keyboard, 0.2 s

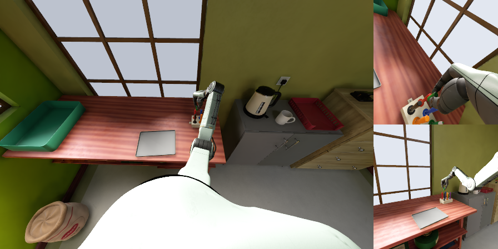R 78 644 674, -4 100 0, -46 -2 89, 1, tips 20 42 148, 22 71 150, 8 54 76, -13 51 68. Camera 1650, 0 79 62, 100 0 0

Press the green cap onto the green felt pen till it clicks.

> d44 f5 w14 x1
